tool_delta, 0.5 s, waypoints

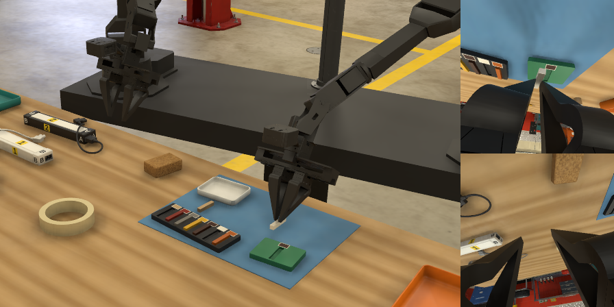R -218 533 1316, -25 91 -34, 78 -2 -62, 40. L 101 597 1029, -32 82 -48, 80 -4 -60, 7. Camera 657, 1 43 91, 100 -3 0

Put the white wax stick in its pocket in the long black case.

R500500501501501500499 L462436530502506506495
